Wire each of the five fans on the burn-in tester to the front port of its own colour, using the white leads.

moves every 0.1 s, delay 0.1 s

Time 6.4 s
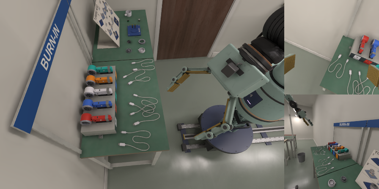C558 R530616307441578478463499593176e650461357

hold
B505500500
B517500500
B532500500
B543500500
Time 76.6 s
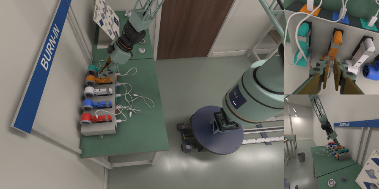C558 R435679404438578488519500402011e548513401

R501505499
R500507500
R500508500
R500509500
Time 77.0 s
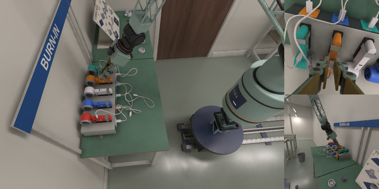C558 R435681403438578491516501401011e547514399

R501510500
R501511500
R501511500
R501511500
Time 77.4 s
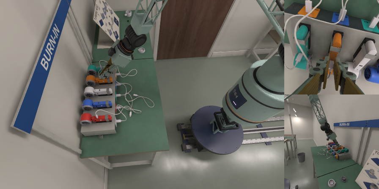C558 R435682403436577491516502401011e546515400

hold
hold
hold
hold
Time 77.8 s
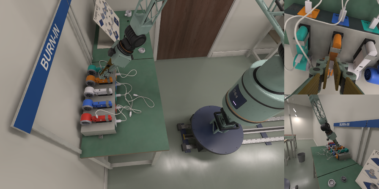C558 R435683403437577491517502401011e546515400

R501509500
R501509500
R501509500
hold
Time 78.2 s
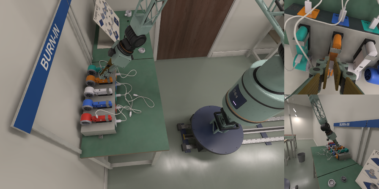C558 R435683403437577490517501401011e546515400

hold
R500504500
R500500500
R500499500
R500498500500501500513
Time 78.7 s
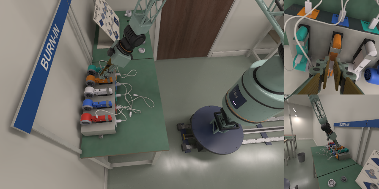C558 R435683403439578490517501401011e546515400

hold
hold
hold
hold
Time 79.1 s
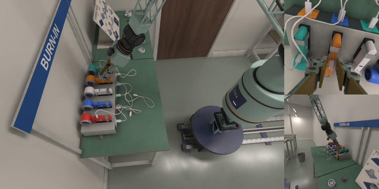C558 R435682403439578491516501401025e546514399

hold
hold
R504495501
R509488501
R516479501501499500500
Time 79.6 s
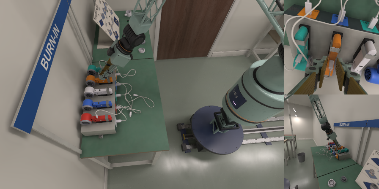C558 R436682403439578491516501401025e547514399

R522474501502498501517
R526477501507493502500
R528484500512487502500
R526491498514484503500
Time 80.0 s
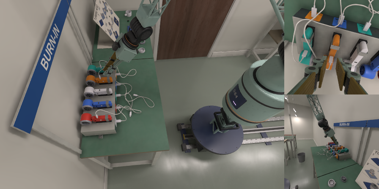C558 R444672404437577492520506402031e555504399

R523496497516483503500
R521499497516483503500
R520502497517483502500
R520501498517484502500
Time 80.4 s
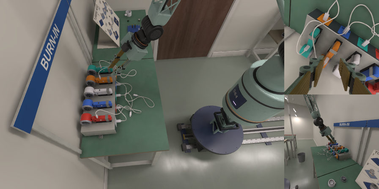C558 R455669403435576494542529414042e560499398

R519504495517483503500
R519508494519482503500
R518511494520482502500
R519511492520482502500
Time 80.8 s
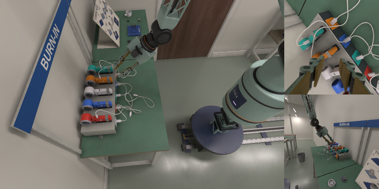C558 R463671402432574497559552438042e561498396

R519513491521481502500
R519515490522480502500
R519517490523480502500
R520517490525480502500
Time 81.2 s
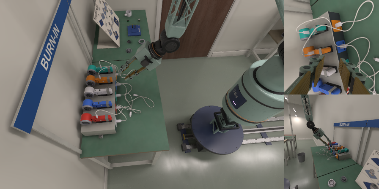C558 R471676398430572500570568476042e558501393

R521518489526479501500
R522519488527479501500
R521520489528478501500
R520523489530477500500
